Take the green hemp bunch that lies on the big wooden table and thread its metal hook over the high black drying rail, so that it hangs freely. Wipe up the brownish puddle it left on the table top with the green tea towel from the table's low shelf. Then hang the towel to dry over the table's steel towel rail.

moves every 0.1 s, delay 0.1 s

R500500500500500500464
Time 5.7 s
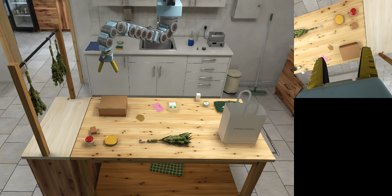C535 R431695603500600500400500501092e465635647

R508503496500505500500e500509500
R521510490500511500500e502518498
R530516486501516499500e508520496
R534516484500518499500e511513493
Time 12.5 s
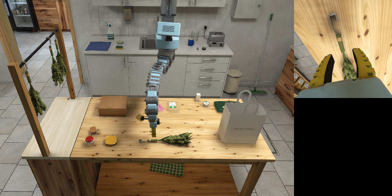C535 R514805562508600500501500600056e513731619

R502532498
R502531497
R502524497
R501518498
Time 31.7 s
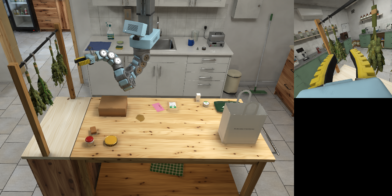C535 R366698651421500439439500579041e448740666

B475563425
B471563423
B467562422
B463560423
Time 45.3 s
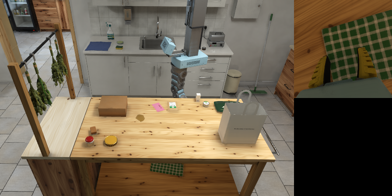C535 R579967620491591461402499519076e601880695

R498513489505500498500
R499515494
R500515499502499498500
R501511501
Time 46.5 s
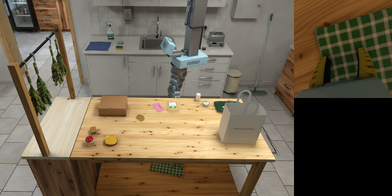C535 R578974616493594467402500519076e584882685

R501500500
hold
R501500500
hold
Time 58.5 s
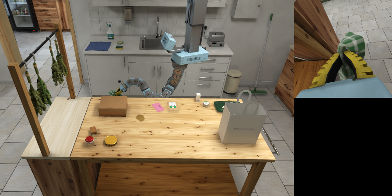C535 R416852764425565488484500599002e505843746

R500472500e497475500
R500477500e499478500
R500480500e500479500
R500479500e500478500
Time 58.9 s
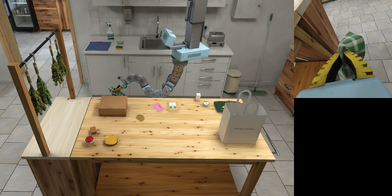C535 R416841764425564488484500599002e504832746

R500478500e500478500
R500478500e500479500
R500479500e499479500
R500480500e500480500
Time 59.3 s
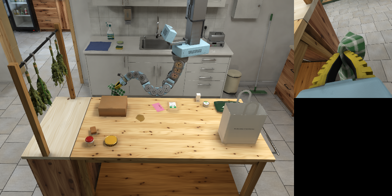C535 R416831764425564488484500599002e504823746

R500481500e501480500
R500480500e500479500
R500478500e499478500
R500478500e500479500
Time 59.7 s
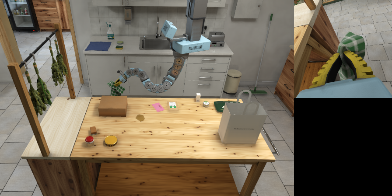C535 R416822764425565488484500599002e504814746

R500480500e500480500
R500481500e500480500
R500479500e500479500
R500478500e500479500
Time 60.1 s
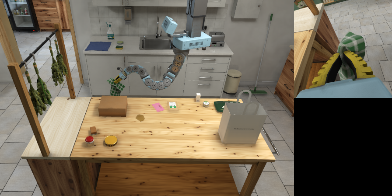C535 R416813764425565488484500599002e504805746

R500480500e500480500
R500479500e500479500
R500477500e499478500
R500480500e500480500
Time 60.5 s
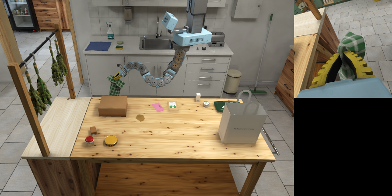C535 R416802764424564488484500599002e504793746

R500481500e500480500
R500479500e500479500
R499478500e500479500
R500479500e500479500
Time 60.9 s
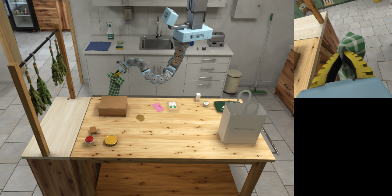C535 R416795764424564488484500599002e504786746

R500479500e500479500
R500479500e500479500
R500479500e500479500
R500480500e500479500
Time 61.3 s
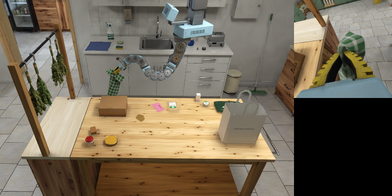C535 R416785764425564488484500599002e504777746

R500479500e500478500
R500478500e500478500
R500477500e500478500
R500478500e500478500
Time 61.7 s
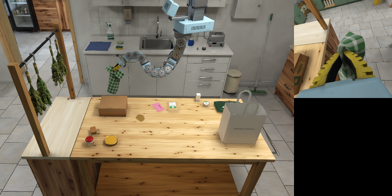C535 R416776764425565488484500599002e504767746

R500479500e500478500
R500481500e501480500
R500483500e502481500
R500487500e501485500
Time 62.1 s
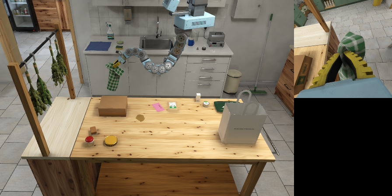C535 R416767764425565488484500599002e505758746

R500490500e500490500
R500493500e499494500
R500495500e499496500
hold
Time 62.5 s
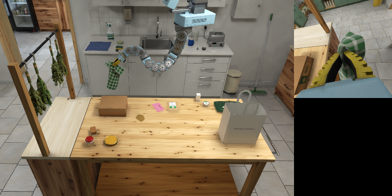C535 R416763764425565488484500599002e505753746

hold
hold
hold
hold
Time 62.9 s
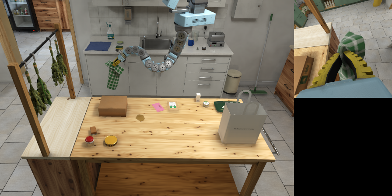C535 R416763764425565488484500599002e505753746

R503483485499498501500
R506466469499497502500
R507459462499496503500
R507460463499496503500
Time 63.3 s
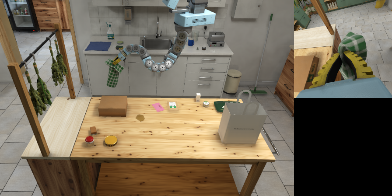C535 R417754755423563485481500598002e505750742

R507463462499495502500
R509463459499495502500e499475470
R511467457499495502500e505469458
R514474453499493501500e512467453
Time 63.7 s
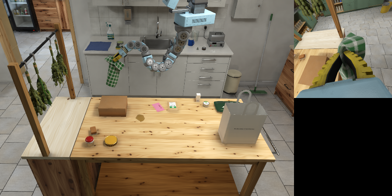C535 R421737739422559479474500597002e505741731

R516480451500493500500e518468452
R518483451500493500500e523468454
R519486450500493500500e527470457
R520491451500493500500e529475462
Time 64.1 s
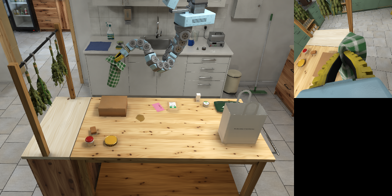C535 R428729717424559471464500593002e512727711

R521493450500492500500e526484469
R522495450500492499500
R522498450501492499500
R521499450501492500500
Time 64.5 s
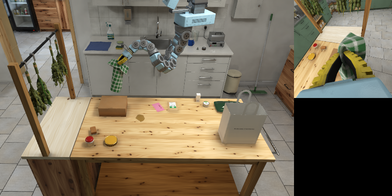C535 R439726692429559462452500588002e526719694

R522500450500492500500
R522500451500492499500
R523503451500492498500
R523506452501491498500
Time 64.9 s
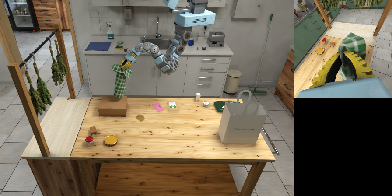C535 R447727673434560455443500582002e533720687

R523513454503491498500
R523519457504491497500
R523528462504490495500
R521535468505490495500
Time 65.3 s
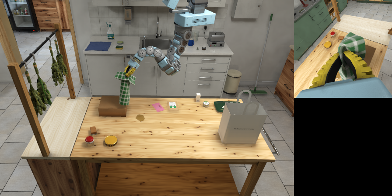C535 R459736651446567449431499573002e542723680

R519543475507491494500
R518548481508492493500e498524500
R516549487509492493500e497524503
R515550489509492493500
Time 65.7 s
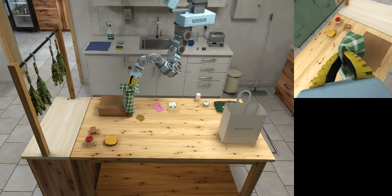C535 R467756642459578452422498563002e543732680

R513551490508493492500
R512552492509493492500
R511551493509494493500
R510549494508495494500
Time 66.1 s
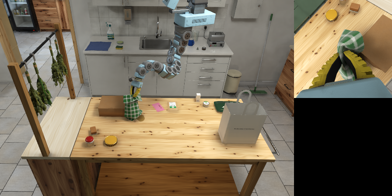C535 R472776638471587459417499556002e541739681

R509547496507496494500
R508547497508497494500
R506546498508499495500
R504545499507500495500
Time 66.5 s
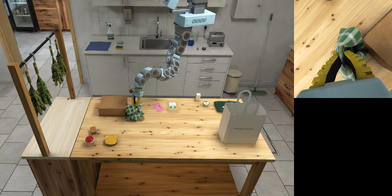C535 R476797635481593469414500552002e537747682

R503543501506500496500
R502539500504500497500
R502534501502500498500
R500528502
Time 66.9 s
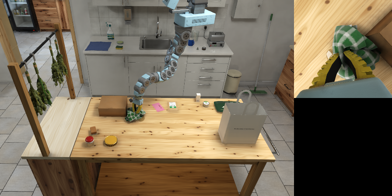C535 R477817634486597478414499552002e531755684

R500516502
R501507502
hold
hold
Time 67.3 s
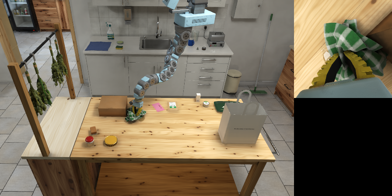C535 R477820635486596478414500552002e530757685

hold
hold
hold
hold
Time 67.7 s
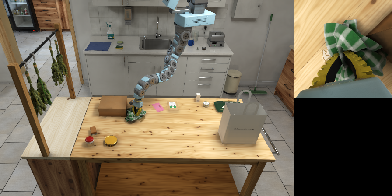C535 R477820635486596477414500552002e531757685

hold
hold
hold
hold
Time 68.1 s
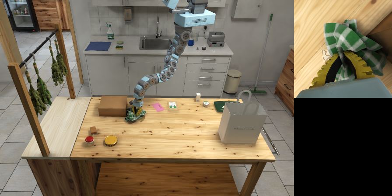C535 R477820635486596477414500552002e531757685

R506502498
R516502492
R524503487
R526502485
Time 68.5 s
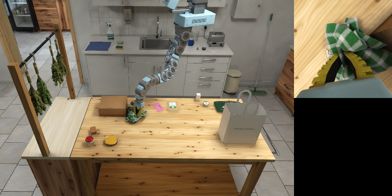C535 R481820632486596477414500552002e533757684

R525501486
R524501486
R524501486
R524501485
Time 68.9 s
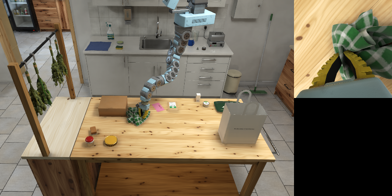C535 R492821626486597478414500552002e541757680

R525500485
R524500485
R525501485
R524501486
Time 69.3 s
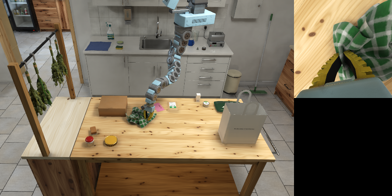C535 R503821619486596478414500552002e549757677

R519501489
R509500496
R501500500
hold
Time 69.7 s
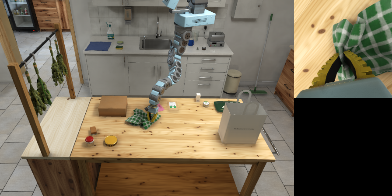C535 R509821616486596478414500552002e554757675

hold
hold
hold
hold
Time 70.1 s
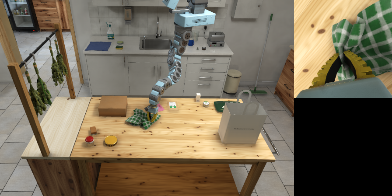C535 R509821616486596478414500552002e553757675

hold
R506486496
R513472493
R520468492499500499500
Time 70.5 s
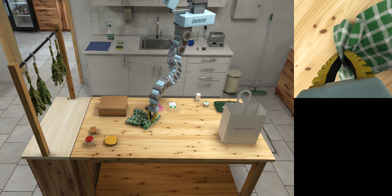C535 R511817615486596477414500552002e555755675

R524469496498500498500
R531468498497500498500
R537468499496500497500
R542470502496500496500
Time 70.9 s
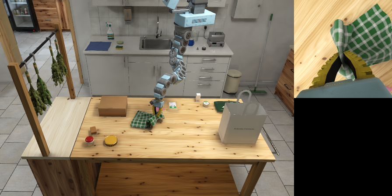C535 R525801613490595472414506551002e570746673

R542471503496500496500
R542470503496500496500
R541470503496500497500
R541470504496501497500
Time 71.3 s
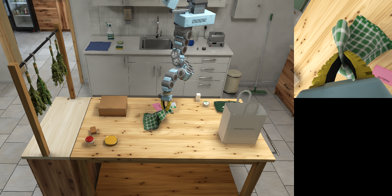C535 R540789615494594465415514551002e584740675

R541470504496501496500e534489506
R539471504496500496500e529492506
R536472503496500496500e526493506
R537472505496500496500e526490507
